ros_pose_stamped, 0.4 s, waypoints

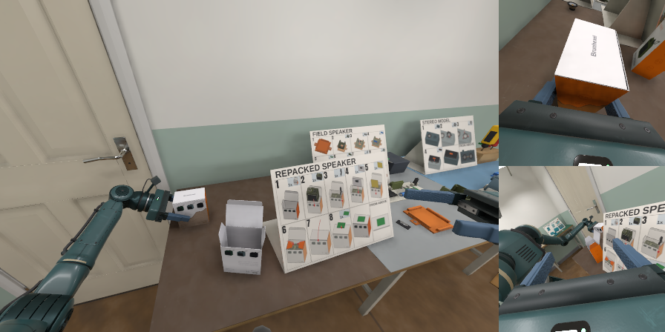R 349 -301 304, 21 98 -7, 94 -22 -27, 110. L 553 268 54, 26 -83 -49, -95 -31 1, 74. Base. Camera 119 6 514, 86 5 -51, 6 -100 0
right_pose: {position: {x: 0.3491, y: -0.3014, z: 0.3038}, orientation: {x: -0.626, y: -0.379, z: -0.466, w: 0.498}}
right_gripper: {position: 0.1100}
left_pose: {position: {x: 0.5531, y: 0.2679, z: 0.0538}, orientation: {x: 0.700, y: -0.508, z: 0.405, w: 0.298}}
left_gripper: {position: 0.0740}
base: {forward: 0.0000, left: 0.0000, turn_left: 0.000}

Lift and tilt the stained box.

right_pose: {position: {x: 0.3492, y: -0.3014, z: 0.3037}, orientation: {x: -0.626, y: -0.378, z: -0.466, w: 0.498}}
left_pose: {position: {x: 0.5528, y: 0.2678, z: 0.0539}, orientation: {x: 0.700, y: -0.507, z: 0.405, w: 0.298}}
left_gripper: {position: 0.0724}
